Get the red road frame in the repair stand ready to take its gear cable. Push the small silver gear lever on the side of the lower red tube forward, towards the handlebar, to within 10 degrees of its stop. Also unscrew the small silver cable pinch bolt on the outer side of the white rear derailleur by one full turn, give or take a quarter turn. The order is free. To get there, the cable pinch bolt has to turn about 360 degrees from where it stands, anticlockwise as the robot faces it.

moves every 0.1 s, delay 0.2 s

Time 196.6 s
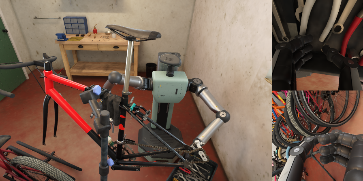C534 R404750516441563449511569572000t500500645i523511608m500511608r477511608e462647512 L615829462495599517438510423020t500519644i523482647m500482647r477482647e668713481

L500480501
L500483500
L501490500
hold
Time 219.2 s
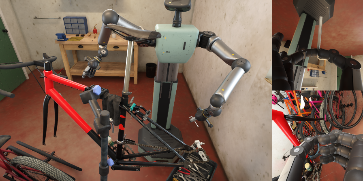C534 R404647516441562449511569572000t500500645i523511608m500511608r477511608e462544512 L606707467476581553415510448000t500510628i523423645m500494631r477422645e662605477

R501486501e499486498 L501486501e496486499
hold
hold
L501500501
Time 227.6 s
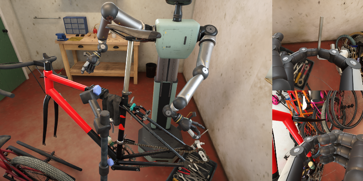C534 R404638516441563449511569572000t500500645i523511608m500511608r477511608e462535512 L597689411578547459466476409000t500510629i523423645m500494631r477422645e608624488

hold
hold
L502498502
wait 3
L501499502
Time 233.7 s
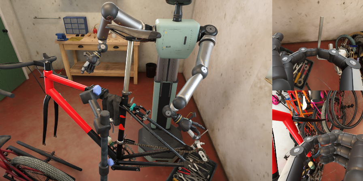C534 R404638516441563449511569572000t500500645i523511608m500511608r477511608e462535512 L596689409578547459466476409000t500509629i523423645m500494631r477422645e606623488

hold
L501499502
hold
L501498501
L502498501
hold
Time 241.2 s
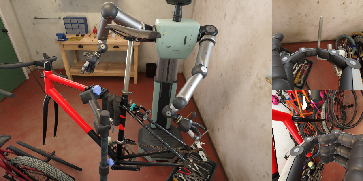C534 R404638516441563449511569572000t500500645i523511608m500511608r477511608e462535512 L596689409578547459466476409000t500509628i523423645m500493631r477422645e605622488

L500501501
L500501502
L500500502
L499499503
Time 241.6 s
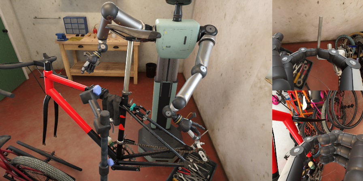C534 R404638516441562449511569572000t500500645i523511608m500511608r477511608e462535512 L596689409578547458466475409000t500509628i523422645m500493631r477422645e604622488

L499498503
L500497503
L501497502
L502498502
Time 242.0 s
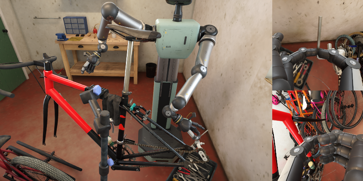C534 R404638516441563449511569572000t500500645i523511608m500511608r477511608e462535512 L596689409578547459466476409000t500509629i523423645m500493631r477422645e604622488

L503498502
L504498502
L504499501
L503499500
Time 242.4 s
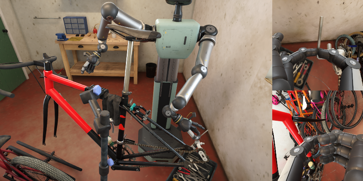C534 R404638516441563449511569572000t500500645i523511608m500511608r477511608e462535512 L596689409578547459466476409000t500509629i523423645m500493631r477422645e605622488

L502499500
L502500501
L501501501
hold
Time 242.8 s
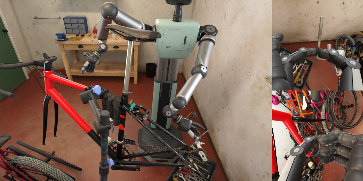C534 R404638516441562449511569572000t500500645i523511608m500511608r477511608e462535512 L596689408578547459466476409000t500509628i523423645m500493631r477422645e605622488

L500501501
L499501502
L500500502
L501499502
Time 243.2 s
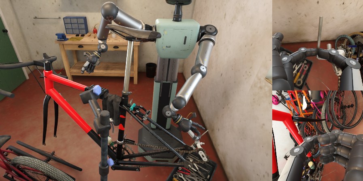C534 R404638516441562449511569572000t500500645i523511608m500511608r477511608e462535512 L596689408578547458466475409000t500509628i523423645m500493631r477422645e604621488

L502499502
hold
hold
hold
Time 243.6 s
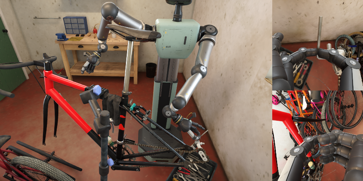C534 R404638516441563449511569572000t500500645i523511608m500511608r477511608e462535512 L596689408578547458466476409000t500509628i523423645m500493631r477422645e604622488

L501499502
hold
L501499501500500501500
L501498501501501503500
L502498501
L502499501500500499500
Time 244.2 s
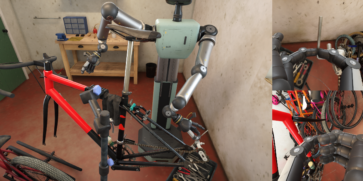C534 R404638516441563449511569572000t500500645i523511608m500511608r477511608e462535512 L596689408578548459466475409000t500509628i523423645m500493631r477422645e605622488

L501499501499499496500
L501499501498498496500
L501499501499499498500
L502499501501501501500
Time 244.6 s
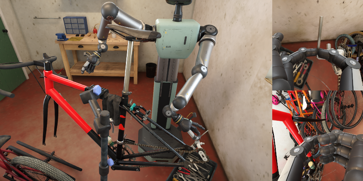C534 R404638516441562449511569572000t500500645i523511608m500511608r477511608e462535512 L596689408578547458466476409000t500509628i523423645m500493631r477422645e604621488

L502500500501501504500
L502500501501501505500
hold
L501499501500499498500
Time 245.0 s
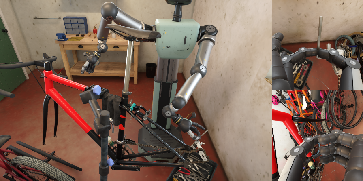C534 R404638516441563449511569572000t500500645i523511608m500511608r477511608e462535512 L596689408578547458466476409000t500509628i523423645m500493631r477422645e604621488

L500499501499498496500
L500499501499499496500
L501498501
L502498501501501502500
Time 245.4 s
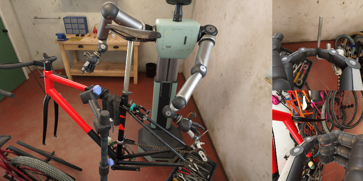C534 R404638516441562449511569572000t500500645i523511608m500511608r477511608e462535512 L596689408578547459467475409000t500509628i523423645m500493631r477422645e603621488

L503499501501501504500
L503499501501501504500
L502499501
L501499501500499498500
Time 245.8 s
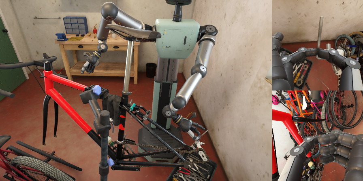C534 R404638516441563449511569572000t500500645i523511608m500511608r477511608e462535512 L596689408577548458466476409000t500509628i523423645m500493631r477422645e605621488

L501500501499498496500
L500500501498499496500
L500500501499500499500
L501499501501500502500
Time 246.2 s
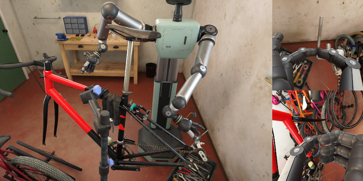C534 R404638516441562449511569572000t500500645i523511608m500511608r477511608e462535512 L596689408578547459466476409000t500509628i523423645m500493631r477422645e603621488

L502499500502501504500
L502499501502501504500
L502499501501500502500
L501498501499499498500
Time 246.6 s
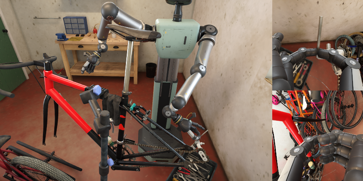C534 R404638516441562449511569572000t500500645i523511608m500511608r477511608e462535512 L596689408577548458466476409000t500509628i523423645m500493631r477422645e604621488

L501498501499499496500
L501498501499499496500
L501499501499499499500
L502499501500500503500
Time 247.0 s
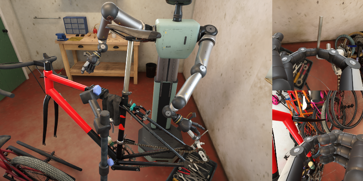C534 R404638516441563449511569572000t500500645i523511608m500511608r477511608e462535512 L596689408578547458466476409000t500509628i523423645m500493631r477422645e603621488

L503499500501501504500
L503500500502501504500
L502500501501500502500
L501500501499499498500
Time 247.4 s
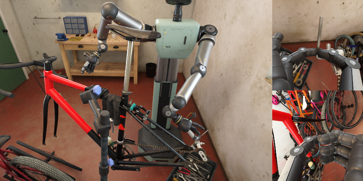C534 R404638516441563449511569572000t500500645i523511608m500511608r477511608e462535512 L596689408577548458466475409000t500509628i523423645m500493631r477422645e604621488

L500499501499499497500
L501499501
hold
hold
